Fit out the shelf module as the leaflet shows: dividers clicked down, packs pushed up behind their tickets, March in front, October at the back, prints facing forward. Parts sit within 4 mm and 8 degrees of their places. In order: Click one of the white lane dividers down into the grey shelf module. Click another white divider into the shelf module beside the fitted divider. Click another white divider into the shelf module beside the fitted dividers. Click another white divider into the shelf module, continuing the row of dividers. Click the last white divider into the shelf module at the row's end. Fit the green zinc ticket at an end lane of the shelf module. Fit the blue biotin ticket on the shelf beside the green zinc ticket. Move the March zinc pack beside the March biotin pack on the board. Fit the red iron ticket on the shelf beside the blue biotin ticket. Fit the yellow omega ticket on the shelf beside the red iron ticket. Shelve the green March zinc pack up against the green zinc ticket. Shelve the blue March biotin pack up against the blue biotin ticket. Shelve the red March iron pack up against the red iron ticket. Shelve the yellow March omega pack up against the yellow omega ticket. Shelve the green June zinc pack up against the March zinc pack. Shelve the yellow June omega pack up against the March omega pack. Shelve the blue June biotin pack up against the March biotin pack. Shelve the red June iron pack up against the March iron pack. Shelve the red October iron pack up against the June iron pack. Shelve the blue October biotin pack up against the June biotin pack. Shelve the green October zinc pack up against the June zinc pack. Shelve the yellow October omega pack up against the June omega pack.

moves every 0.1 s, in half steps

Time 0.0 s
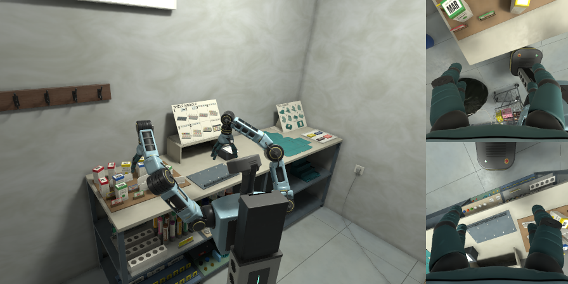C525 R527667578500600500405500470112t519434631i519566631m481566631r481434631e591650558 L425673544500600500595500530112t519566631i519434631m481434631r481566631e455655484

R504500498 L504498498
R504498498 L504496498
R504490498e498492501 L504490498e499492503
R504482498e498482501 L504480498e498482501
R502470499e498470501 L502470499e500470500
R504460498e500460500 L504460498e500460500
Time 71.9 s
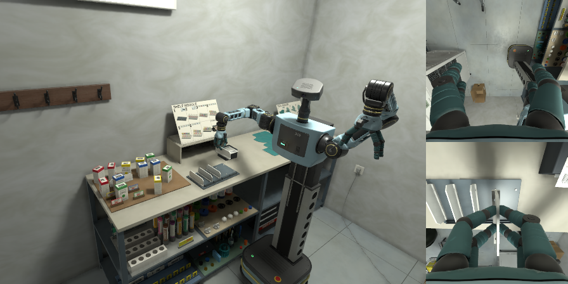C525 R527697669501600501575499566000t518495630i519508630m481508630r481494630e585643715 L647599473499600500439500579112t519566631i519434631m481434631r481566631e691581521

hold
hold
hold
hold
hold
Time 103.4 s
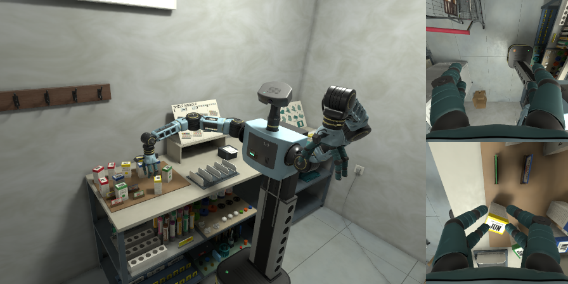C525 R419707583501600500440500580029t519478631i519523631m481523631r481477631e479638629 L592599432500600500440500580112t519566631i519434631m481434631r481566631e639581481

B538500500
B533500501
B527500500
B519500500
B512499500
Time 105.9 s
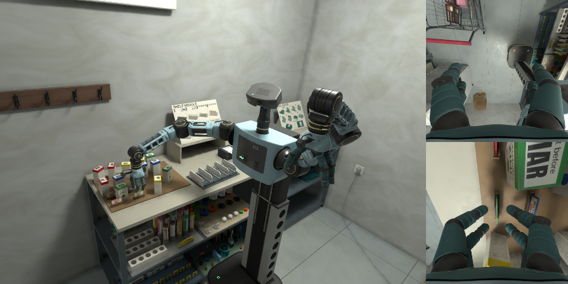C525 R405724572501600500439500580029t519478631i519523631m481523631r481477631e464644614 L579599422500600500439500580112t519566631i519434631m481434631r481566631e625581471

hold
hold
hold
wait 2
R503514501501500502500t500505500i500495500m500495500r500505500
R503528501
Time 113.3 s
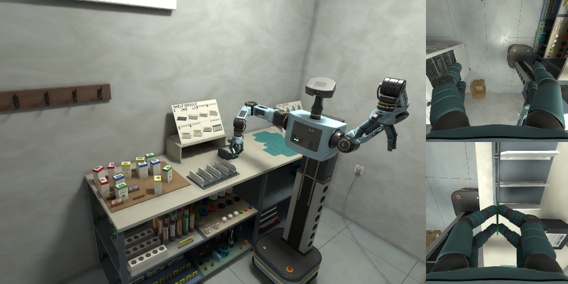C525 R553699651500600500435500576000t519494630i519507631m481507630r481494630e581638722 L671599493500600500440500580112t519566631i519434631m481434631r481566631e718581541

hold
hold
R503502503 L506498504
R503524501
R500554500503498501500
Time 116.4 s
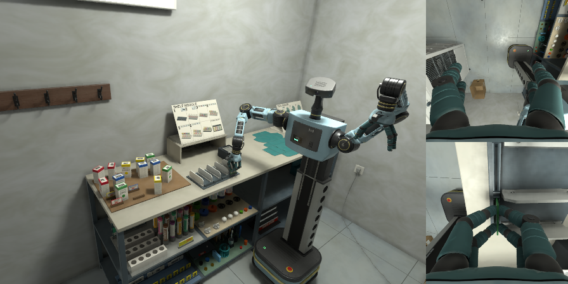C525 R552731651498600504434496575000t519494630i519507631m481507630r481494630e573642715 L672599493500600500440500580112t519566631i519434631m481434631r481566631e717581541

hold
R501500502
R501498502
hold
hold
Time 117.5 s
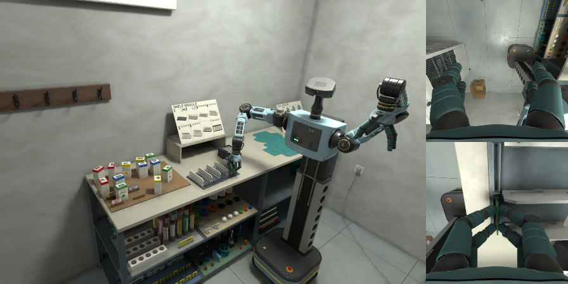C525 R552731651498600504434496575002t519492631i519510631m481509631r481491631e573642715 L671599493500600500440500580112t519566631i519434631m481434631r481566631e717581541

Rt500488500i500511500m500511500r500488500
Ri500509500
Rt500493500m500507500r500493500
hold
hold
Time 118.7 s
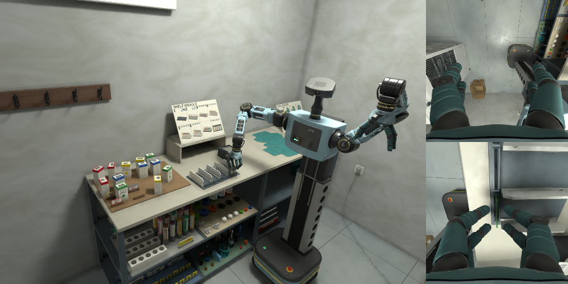C525 R552724651498600503434496575022t519481631i519519631m481519631r481481631e575641717 L671599493500600500440500580112t519566631i519434631m481434631r481566631e717581541

R456380513
R414400523499502498500
R372436533498504496500
R349466539
R337488542497504497500
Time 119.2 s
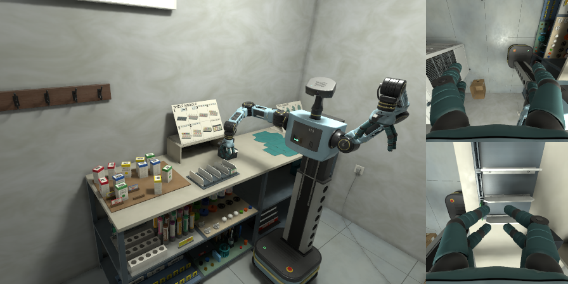C525 R535706655499600502435498576022t519481631i519519631m481519631r481481631e576639717 L671599493500600500440500580112t519566631i519434631m481434631r481566631e717581541

R335496543497504499500e452498447
R338498544498506501500e447496436 Le504496500
R346498543499506503500e443496427
R370498537499504503500
R400498527
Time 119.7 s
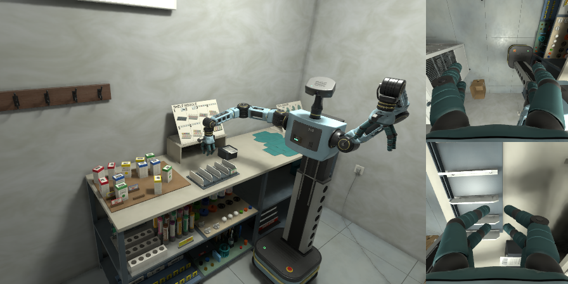C525 R503706663502600500438501579022t519481631i519519631m481519631r481481631e565638704 L671599493500600500440500580112t519566631i519434631m481434631r481566631e718581541

R439498516500502504500
hold
hold
hold
hold
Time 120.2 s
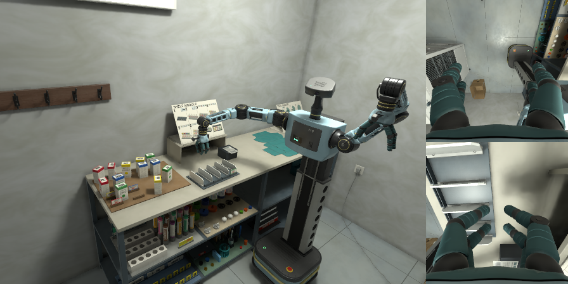C525 R495706665500600500439500579022t519481631i519519631m481519631r481481631e562639699 L671599493500600500440500580112t519566631i519434631m481434631r481566631e718581541

hold
B501500500
B505500500
B512500500
B518500500
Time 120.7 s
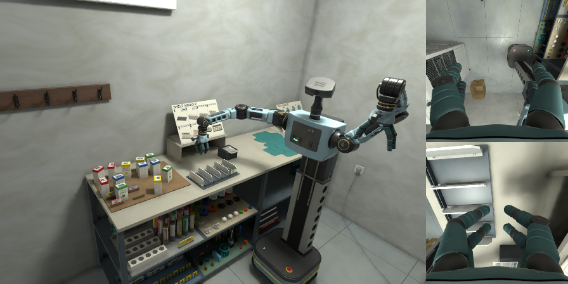C525 R493705664500600500439500579022t519481631i519519631m481519631r481481631e560639698 L670599492500600500440500580112t519566631i519434631m481434631r481566631e716581540

B524500500
B530500500
B536500500
B540500500
B545500500
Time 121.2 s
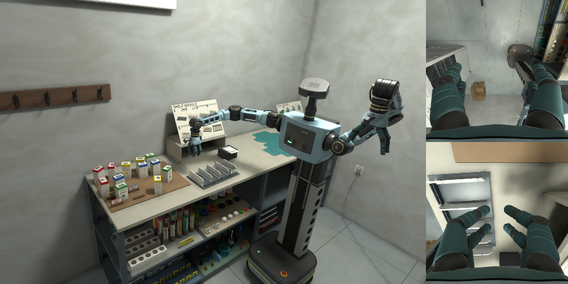C525 R480706654500600500439500579022t519481631i519519631m481519631r481481631e547639688 L657599482500600500440500580112t519566631i519434631m481434631r481566631e703581530

B549500500
B553500500
B556500500
B559500500
B560500501
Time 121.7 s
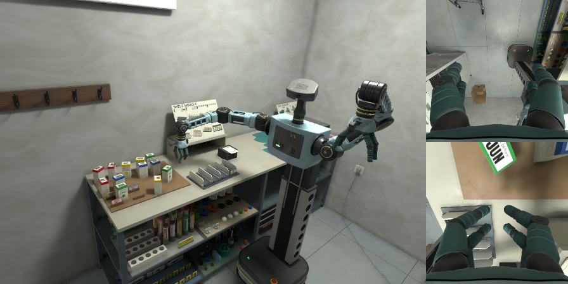C525 R458706637500600500439500579022t519481631i519519631m481519631r481481631e525639671 L634599465500600500440500580112t519566631i519434631m481434631r481566631e680581513

B561500501
B562499500
B562499500
B561500500
B560500500
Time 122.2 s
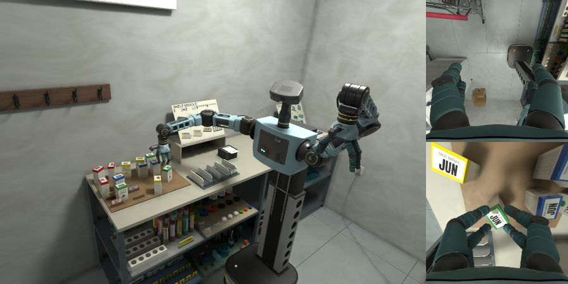C525 R432706617500600500439500579022t519481631i519519631m481519631r481481631e499639652 L609599445500600500439500580112t519566631i519434631m481434631r481566631e655581494

B558500500
B555500500
B551500500
B548500500
B544500500
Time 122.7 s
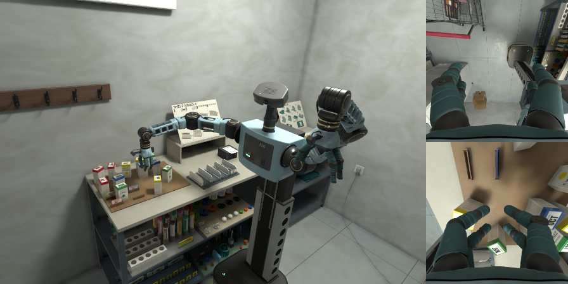C525 R409706600500600500439500579022t519481631i519519631m481519631r481481631e477639635 L586599428500600500439500580112t519566631i519434631m481434631r481566631e633581477

B539500500
B533500500
B528500500
B522500500
B516500500
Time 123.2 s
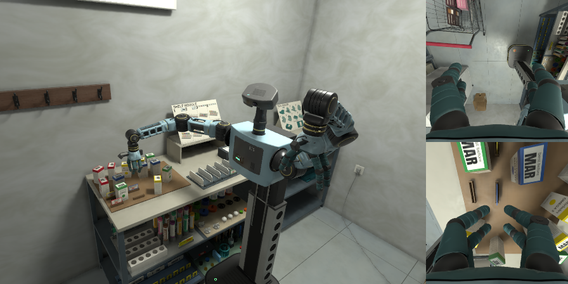C525 R396706590500600500439500579022t519481631i519519631m481519631r481481631e464639625 L573599418500600500439500580112t519566631i519434631m481434631r481566631e620581467

B510500500
hold
hold
hold
hold
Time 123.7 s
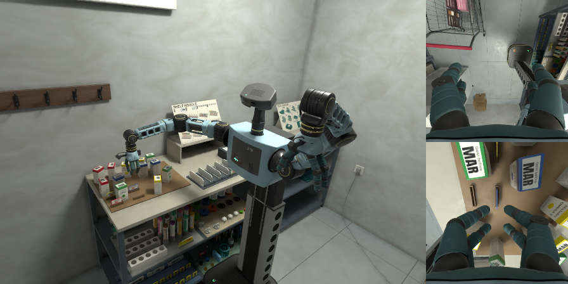C525 R394706589500600500439500579022t519481631i519519631m481519631r481481631e462639623 L571599417500600500439500580112t519566631i519434631m481434631r481566631e618581465

hold
R499502498
R499518498
R502538499
R502568499
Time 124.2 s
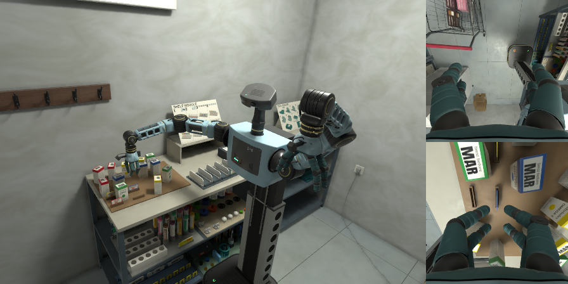C525 R394708588500600500439500579022t519481631i519519631m481519631r481481631e461639622 L571599417500600500439500580112t519566631i519434631m481434631r481566631e617581465

R500590500
R500590500
R500574500
R502544499
R503520501
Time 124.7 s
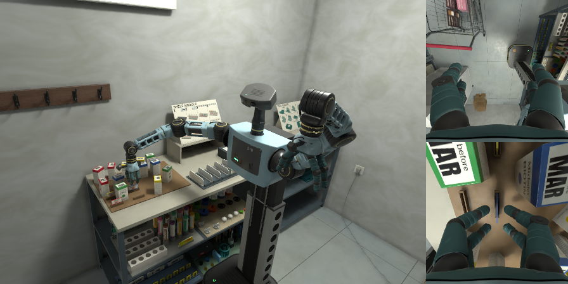C525 R393724588501600500439500579022t519481631i519519631m481519631r481481631e460645618 L571599417500600500439500580112t519566631i519434631m481434631r481566631e617581465

hold
hold
hold
hold
hold
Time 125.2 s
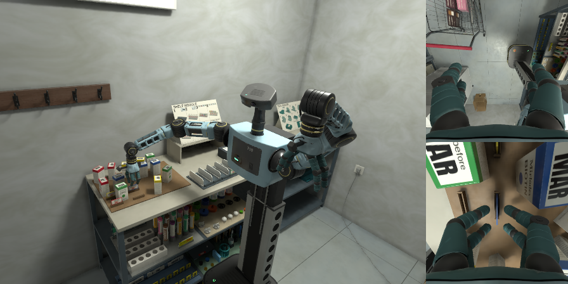C525 R393725588500600500439500579022t519481631i519519631m481519631r481481631e460645618 L571599417500600500439500580112t519566631i519434631m481434631r481566631e617581465

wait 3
Rt500504500i500496500m500496500r500504500
hold
Ri500496500m500496500r500504500
Ri500496499m500497499r500503499
Rt500508497i500487495m500487495r500513495
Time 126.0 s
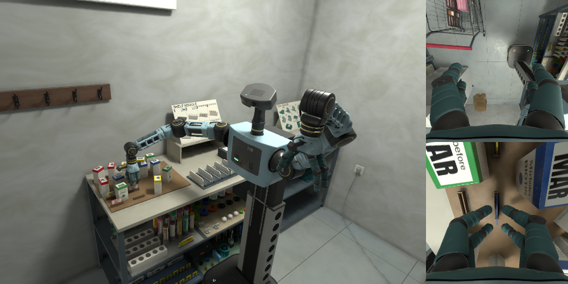C525 R393725588500600500439500579014t519485631i519515631m481515631r481485631e460645618 L571599417500600500439500580112t519566631i519434631m481434631r481566631e617581465

Rt500502500i500496499m500496499r500504499
Rt500507498i500489496m500489496r500512496
Rt500499501i500501501m500501501r500499501
R502500499t500497502i500506503m500505503r500494503
R502512499500502500500
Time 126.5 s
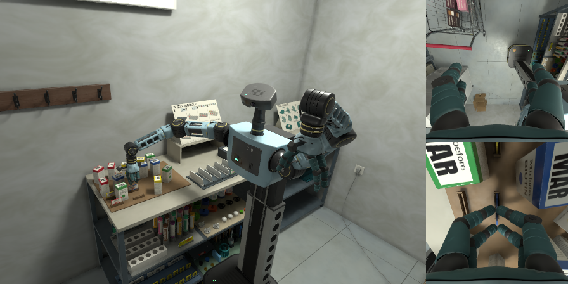C525 R393725588500600500439500579003t519489630i519508629m481509629r481492629e460645618 L571599417500600500439500580112t519566631i519434631m481434631r481566631e617581465

R501524497t500497501i500506502m500505502r500494502
R501534497
R500536500498502501500
R501526502
hold
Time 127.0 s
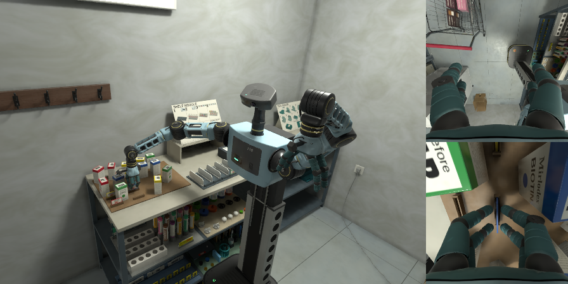C525 R393731588500600500440500580012t519486631i519514631m481514631r481486631e459648615 L571599417500600500439500580112t519566631i519434631m481434631r481566631e617581465

hold
hold
hold
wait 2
Rt500505500i500495500m500495500r500505500
hold
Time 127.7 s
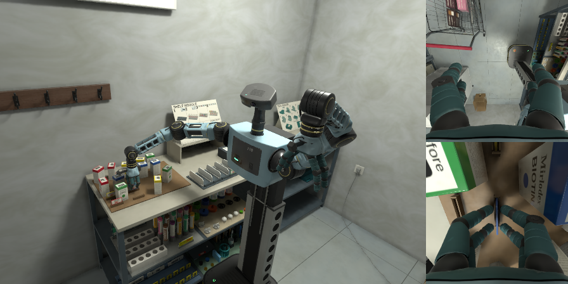C525 R393731588500600499440500580008t519488631i519512631m481512631r481488631e459648615 L571599417500600500439500580112t519566631i519434631m481434631r481566631e617581465

Rt500505500m500495500r500505500
Rt500505500i500495500m500495500r500505500
Rt500505500i500495500m500495500r500505500
Rt500501500i500495500m500497500r500505500
Rt500507497i500489495m500489495r500511495
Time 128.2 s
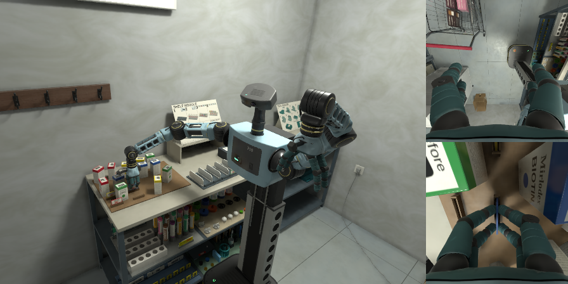C525 R393731588500600499440500580000t519492632i519508632m481508632r481492632e459648615 L571599417500600500439500580112t519566631i519434631m481434631r481566631e617581465

Rt500514492i500478487m500478487r500522487
Rt500521487i500471480m500470479r500530479
Rt500520488r500528480
R503488501t500519489r500528481
R504472500
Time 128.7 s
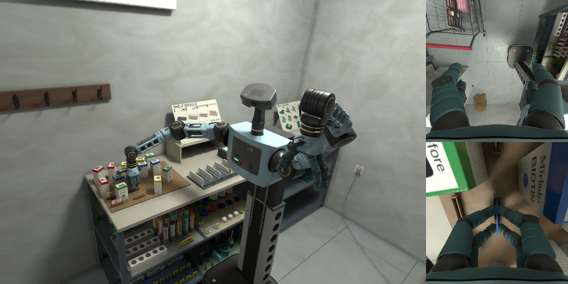C525 R393731588500600499440500580000t519494630i519507631m481507631r481494631e459648615 L571599417500600500439500580112t519566631i519434631m481434631r481566631e617581465

R502442499t500518489m500472481
R502410499
R506378499
R516358497
R542364490502498499500
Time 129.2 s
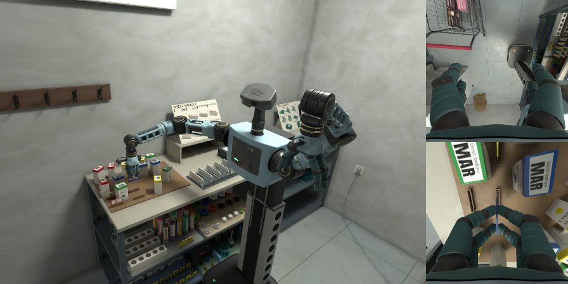C525 R394710587499600499440500580000t519494630i519506630m481507631r481494631e461641622 L571599417500600500439500580112t519566631i519434631m481434631r481566631e617581465

R581390481
R619428471502496499500
R645462466501496497500
R657486465501496497500
R663496462501496497500
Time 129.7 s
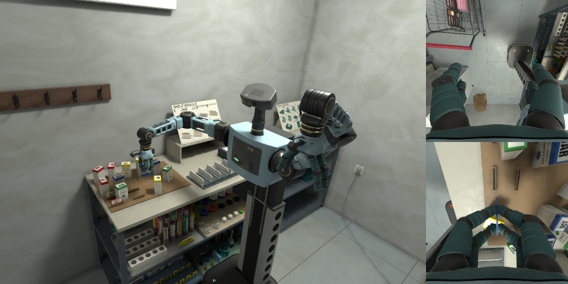C525 R419698581498600500438498578000t519494630i519506630m481507631r481494631e470638636 L571599417500600500439500580112t519566631i519434631m481434631r481566631e617581465

R662500460500496496500
R658500462500494496500
R641500467
R616500474
R580502484
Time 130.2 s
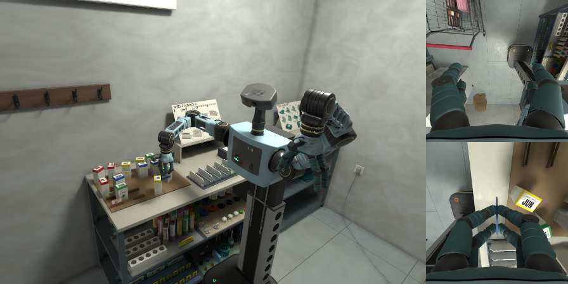C525 R447698574498600501435498576000t519494630i519506630m481507631r481494631e478638644 L571599417500600500439500580112t519566631i519434631m481434631r481566631e617581465

R544502491
hold
R506500499499498498500
hold
hold
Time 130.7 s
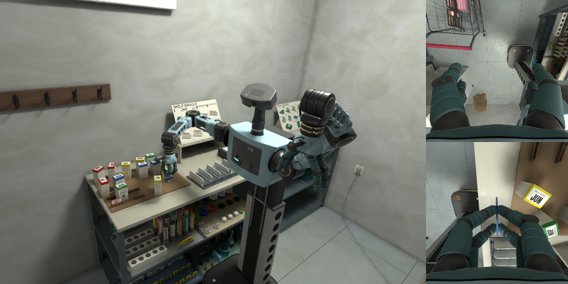C525 R450699574500600501435499576000t519494630i519506630m481507631r481494631e479638644 L571599417500600500439500580112t519566631i519434631m481434631r481566631e617581465

hold
B495500500
B487500500
B477500500
B468500500
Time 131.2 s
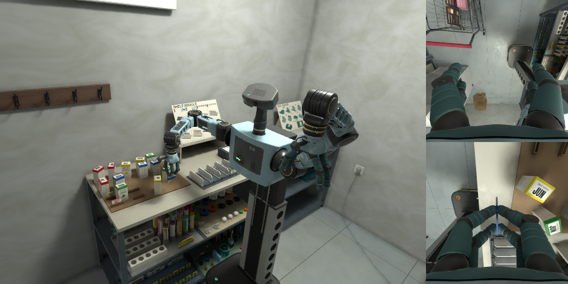C525 R455699577500600501435499576000t519494630i519506630m481507631r481494631e483638648 L575599420500600500439500580112t519566631i519434631m481434631r481566631e621581468

B459501500
B451501500
B445501500
B439500501
B434500501
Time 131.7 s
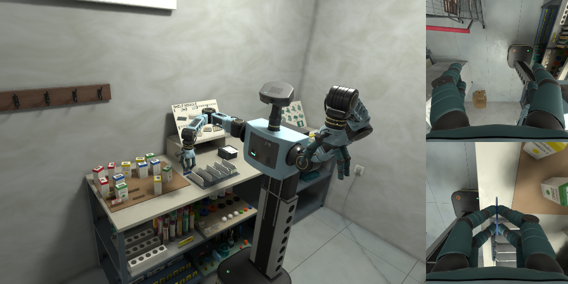C525 R478699594500600501435499576000t519494630i519506630m481507631r481494631e504638663 L599599437500600500439500580112t519566631i519434631m481434631r481566631e642581484

B431501500
Rt500518490 B429501500
B428501500
B428500500
B430501500
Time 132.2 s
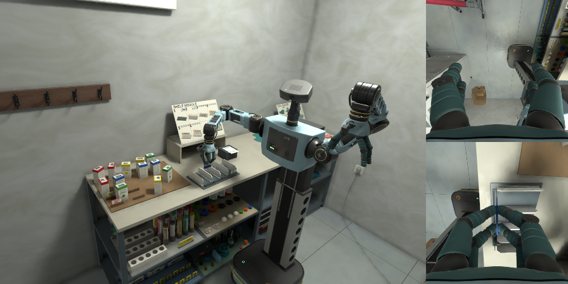C525 R508698616500600500435499576000t519494630i519506630m481507631r481494631e533638685 L629599460500600500439500580112t519566631i519434631m481434631r481566631e672581506

B433501501
B438501500
B444500500
B451500500
B459500500
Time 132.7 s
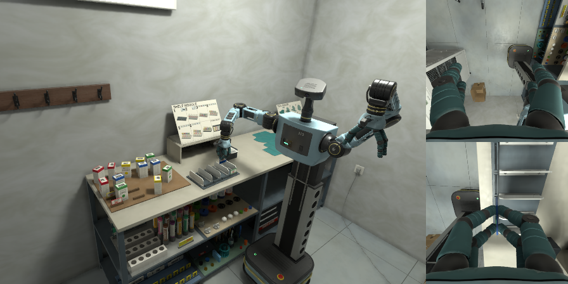C525 R532698635499600500435499576000t519494630i519506630m481507631r481494631e558638704 L653599478500600500439500579112t519566631i519434631m481434631r481566631e697581525

B467501500
B476501500
B486500500
hold
hold
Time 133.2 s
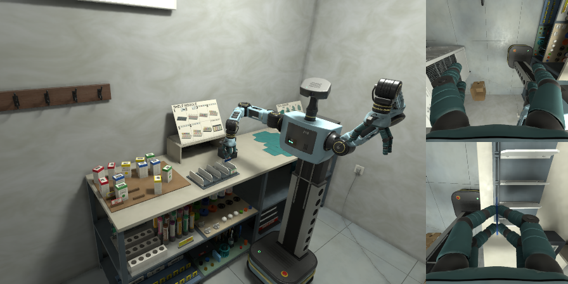C525 R539698640499600500435499576000t519494630i519506630m481507631r481494631e567638710 L660599483500600500439500579112t519566631i519434631m481434631r481566631e706581531

hold
hold
hold
hold
hold
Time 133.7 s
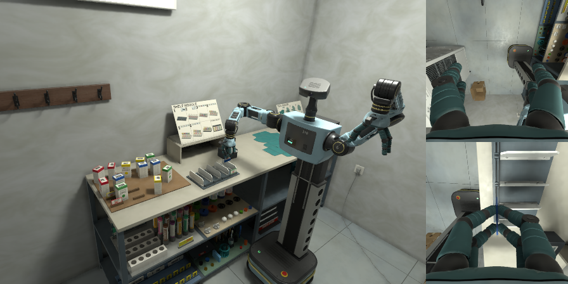C525 R539699640500600500435499576000t519494630i519506630m481507631r481494631e567638710 L660599483500600500439500579112t519566631i519434631m481434631r481566631e706581531

Rt500517491m500471480r500528480
hold
hold
hold
hold
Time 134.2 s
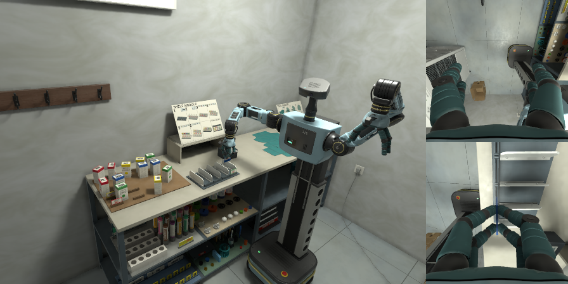C525 R538699639500600500435499576000t519494630i519506630m481506631r481494630e567638710 L659599483500600500439500579112t519566631i519434631m481434631r481566631e705581531

R503524501
R499554498500502500500
R497596497
R497622499
R500620500498502501500
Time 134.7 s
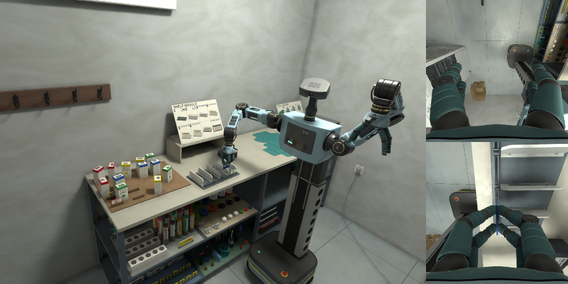C525 R538714639500600501435500576000t519494630i519506630m481506631r481494630e564639708 L659599482500600500439500579112t519566631i519434631m481434631r481566631e705581531

R503598503
R503560503
hold
hold
hold
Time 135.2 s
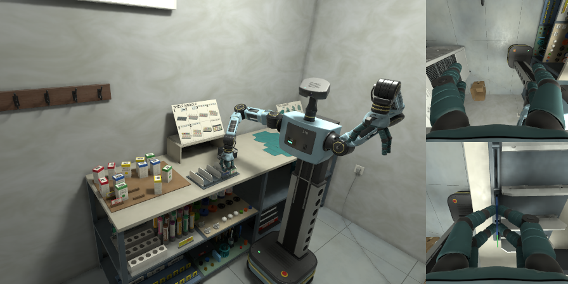C525 R538724639500600500436500577000t519494630i519506630m481506631r481494630e562641706 L660599483500600500439500579112t519566631i519434631m481434631r481566631e705581531

hold
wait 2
R500506500
R500512500
R500520500
R502524499
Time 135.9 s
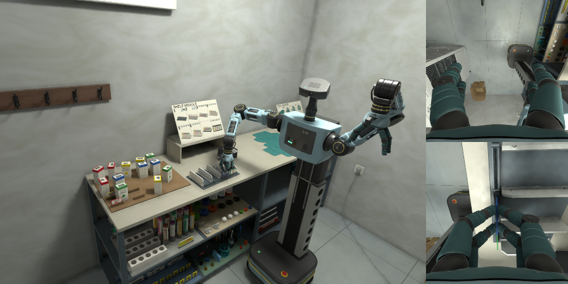C525 R538726639500600500436500577000t519494630i519506630m481506631r481494630e562641705 L660599483500600500439500579112t519566631i519434631m481434631r481566631e705581531

R502526499
R503526501
R503524501
R501520502
R501514502
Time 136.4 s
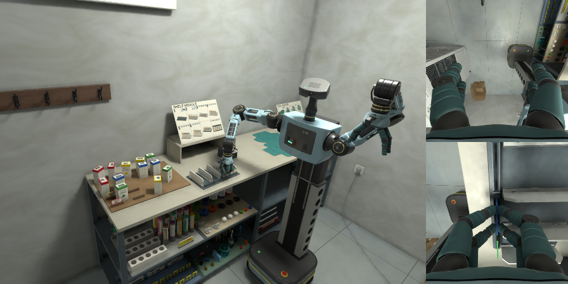C525 R538731639500600500436500577000t519494630i519506630m481506630r481494630e560643704 L660599483500600500439500579112t519566631i519434631m481434631r481566631e705581531

R501506502
R501502502
R501500502
R501498502
hold
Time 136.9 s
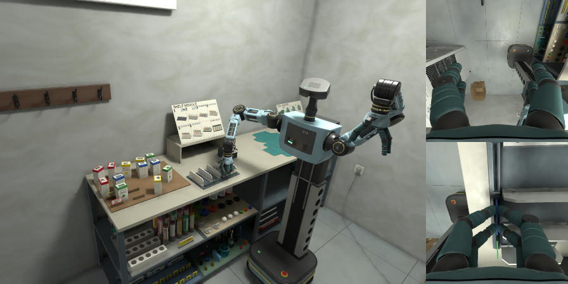C525 R538731639500600500436500577000t519494630i519506630m481506630r481494630e560643704 L659599482500600500439500579112t519566631i519434631m481434631r481566631e705581531

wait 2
Rt500513494i500478487m500478487r500522487
Rt500504498i500492496m500492496r500508496
Rt500499500i500501500m500501500r500499500
Rt500497500i500503500m500503500r500497500
Rt500495500i500505500m500505500r500495500
Rt500482500i500518500m500518500r500483500
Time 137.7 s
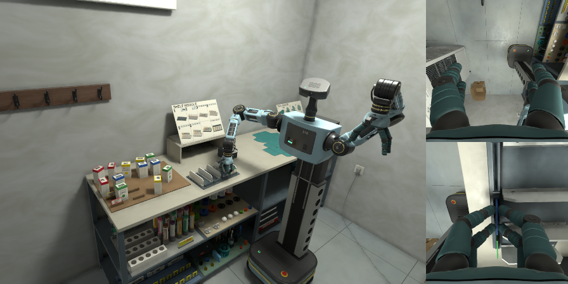C525 R538731639500600500436500577003t519490631i519509631m481509631r481490631e560643704 L660599483500600500439500579112t519566631i519434631m481434631r481566631e705581531

Rt500471500i500529500m500529500r500472500
Rt500472500i500529500m500529500r500471500
R502498499
hold
hold
